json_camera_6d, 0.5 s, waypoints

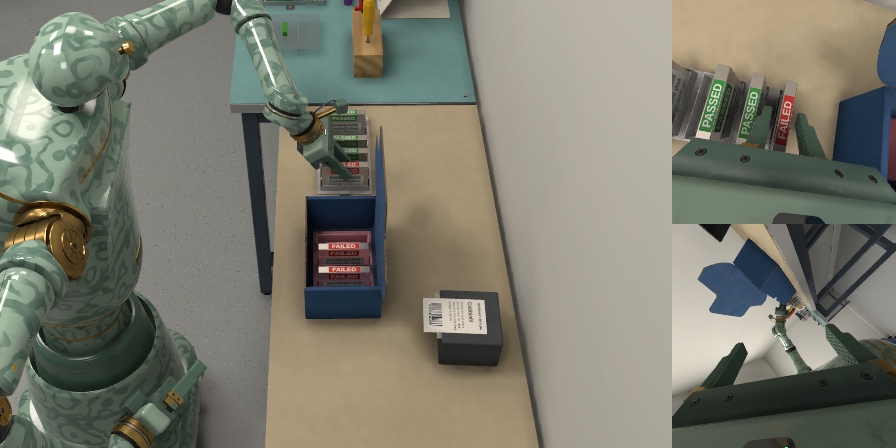R -261 263 1476, 49 -60 63, -53 36 77, 110. L 19 -122 1848, 57 53 62, 2 75 -66, 34. Base. Camera 1375, 0 -66 -75
{"right": {"position": [-0.261, 0.263, 1.476], "rotation": [0.692, 0.708, 0.140, -0.528, 0.365, 0.767], "gripper": 0.110}, "left": {"position": [0.019, -0.122, 1.848], "rotation": [0.820, -0.385, -0.423, 0.015, 0.754, -0.656], "gripper": 0.034}, "base": [0.000, 0.000, 0.000]}

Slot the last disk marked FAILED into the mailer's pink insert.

{"right": {"position": [-0.262, 0.263, 1.476], "rotation": [0.690, 0.709, 0.142, -0.530, 0.362, 0.766], "gripper": 0.071}, "left": {"position": [0.019, -0.123, 1.847], "rotation": [0.817, -0.385, -0.429, 0.015, 0.758, -0.652], "gripper": 0.006}, "base": [0.000, 0.000, 0.000]}
